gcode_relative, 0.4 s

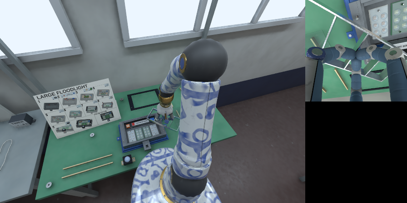R 403 -62 926, 0 -1 -100, 70 71 -1, 1, tips 0 -9 133, 6 5 133, -7 4 133. Base. Camera 13 129 1605, 61 -19 -77, -29 -96 0

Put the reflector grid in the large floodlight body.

G91 G1 X-5.8 Y100.8 Z-4.8 A0.0 B0.2 C30.6 S0.0
